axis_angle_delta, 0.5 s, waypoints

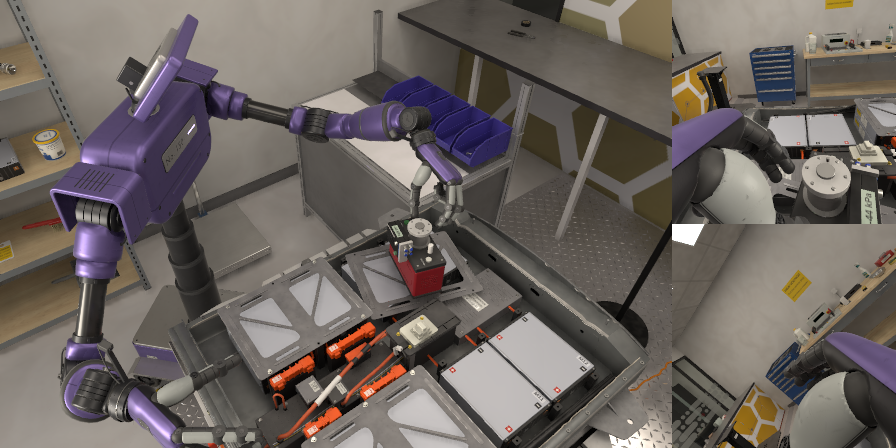R 642 -835 455, 85 53 -5, 53 -85 7, 168, tips 26 -19 216, 37 182 218, 7 183 219, -22 184 213, -49 181 180. L 1003 -25 300, -16 -48 -86, -91 42 -7, 70, tips 26 -33 218, 42 -130 220, 12 -130 219, -17 -70 116, -38 -69 104. Camera 979 -1304 1451, -17 71 -68, 98 19 -4

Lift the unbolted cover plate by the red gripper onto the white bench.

right position: 0.0 0.0 0.0; rotation: -0.06 -0.13 0.99 0.3; thumb: 0.0 0.0 0.0; index: 0.0 0.0 0.0; middle: 0.0 0.0 0.0; ring: 0.0 0.0 0.0; little: 0.0 0.0 0.0
left position: -1.7 -4.7 -1.4; rotation: -0.67 0.64 -0.38 14.1; gripper: 7.1; thumb: 0.0 0.0 0.0; index: 0.0 0.0 0.0; middle: 0.0 0.0 0.0; ring: 0.0 0.0 0.0; little: 0.0 0.0 0.0
